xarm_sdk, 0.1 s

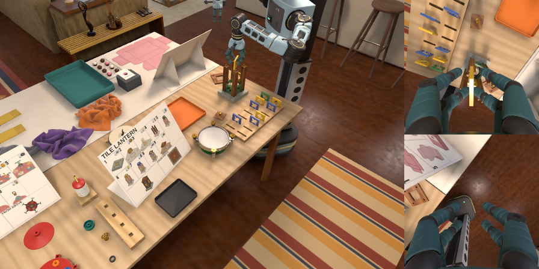R 379 -319 275, 1 0 -100, -31 -95 0, 36, tips 19 -26 131, 19 26 131, -19 26 131, -19 -25 131. L 450 249 295, 0 1 -100, 80 -60 0, 31, tips 19 24 131, 19 -24 131, -19 -9 127, -19 9 127. Base. Camera 979 1539 1157, -17 -67 -72, -97 26 -1
right.set_servo_cartesian([379.1, -319.3, 275.1, -179.8, -0.3, -17.8])
right.set_gripper_position(274)
right.move_thumb(18.6, -26.0, 131.2)
right.move_index(18.6, 26.2, 131.3)
right.move_middle(-18.6, 25.9, 131.1)
right.move_ring(-18.6, -25.5, 130.8)
left.set_servo_cartesian([450.0, 249.2, 295.2, -179.8, -0.5, 53.1])
left.set_gripper_position(238)
left.move_thumb(18.6, 23.5, 131.4)
left.move_index(18.6, -24.0, 131.0)
left.move_middle(-18.6, -9.4, 127.2)
left.move_ring(-18.6, 9.2, 127.2)
base.move(0.0, 0.0, 0.0)

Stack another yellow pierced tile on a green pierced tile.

right.set_servo_cartesian([379.2, -319.7, 274.7, -179.7, -0.3, -17.8])
right.set_gripper_position(276)
right.move_thumb(18.6, -26.4, 131.0)
right.move_index(18.6, 26.5, 130.8)
right.move_middle(-18.6, 25.2, 130.9)
right.move_ring(-18.6, -25.7, 130.8)
left.set_servo_cartesian([451.5, 180.4, 297.8, -180.0, 0.0, 36.2])
left.set_gripper_position(237)
left.move_thumb(18.6, 24.0, 131.3)
left.move_index(18.6, -24.0, 130.9)
left.move_middle(-18.6, 5.7, 119.2)
left.move_ring(-18.6, -5.7, 118.9)
